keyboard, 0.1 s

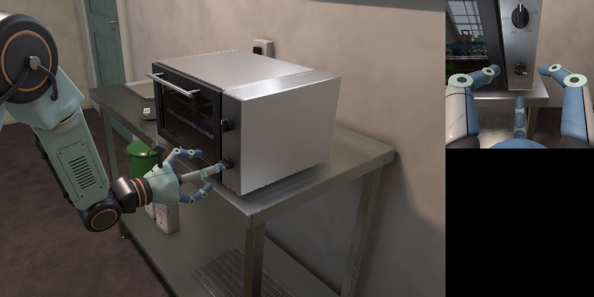R -36 409 716, 81 1 58, 50 50 -71, 75, tips 0 -46 146, 40 23 147, -40 23 146. Camera 1404, 0 44 90, 100 0 0

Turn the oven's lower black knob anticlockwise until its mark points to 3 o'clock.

> a7 s6
